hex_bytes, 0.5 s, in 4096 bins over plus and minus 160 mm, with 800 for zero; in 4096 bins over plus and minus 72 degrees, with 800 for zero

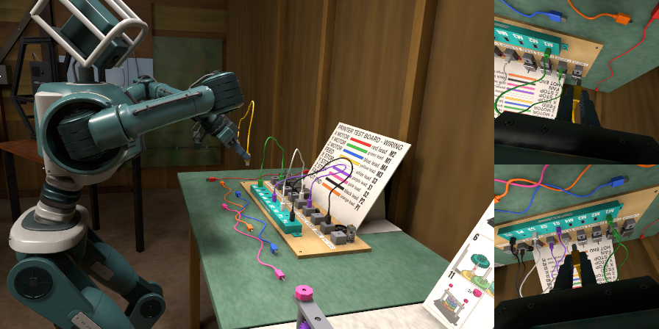R 3 284 1193, 68 71 17, -25 1 97, 13. L -35 286 1393, 68 71 18, -25 0 97, 13. Base. Camera 467, 1 25 97, 100 -3 0

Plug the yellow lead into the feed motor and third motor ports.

800800800800800800FFF800800800800800800FFF84A8E1800
